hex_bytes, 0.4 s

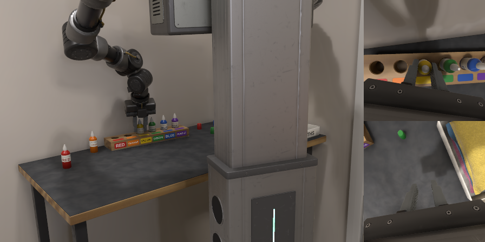R 207 297 1422, -7 98 19, 93 0 36, 30. L -178 368 1462, -10 93 36, 96 0 27, 27. Base. Camera 425, -1 23 97, 100 4 0

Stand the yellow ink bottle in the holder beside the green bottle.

800800800800800800B9D7FF8007DF800800800A85800800800
